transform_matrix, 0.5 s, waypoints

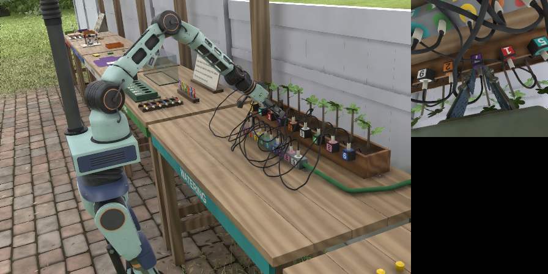R 772 89 985, 71 -1 -71, 0 100 0, 24. Base. Camera -160 -1485 1595, 32 87 -36, 92 -38 -9
matrix: -0.706 0.002 0.708 0.772 -0.002 1.000 -0.005 0.089 -0.708 -0.005 -0.706 0.985; gripper: 0.024
base: 0.000 0.000 0.000

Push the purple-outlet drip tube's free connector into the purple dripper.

matrix: -0.706 0.002 0.708 0.636 -0.002 1.000 -0.005 0.034 -0.708 -0.005 -0.706 1.072
